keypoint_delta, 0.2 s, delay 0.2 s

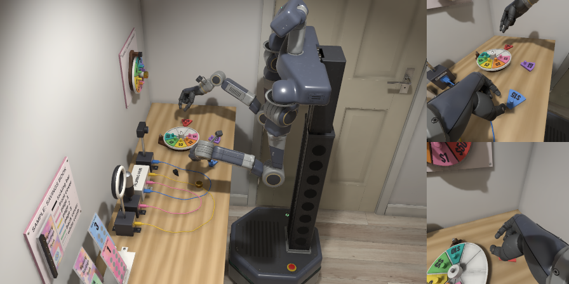R -146 1225 1846, -40 81 -44, -74 -1 67, 8, tips 16 30 125, 15 63 125, 7 44 74, -10 40 66, -22 40 58. L -25 1287 1524, 34 88 32, 68 0 -73, 11, tips 15 -28 124, 15 -65 125, 6 -44 74, -10 -40 66, -21 -39 60. Base. Camera 2148, 0 62 79, 100 -1 0

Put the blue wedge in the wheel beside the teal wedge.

R512506580528491476513491471t500500500i500500500m500500500r500500499l501499501 L500500500496500504502500497t500500500i500500500m500500500r500500500l500500500 B500500500
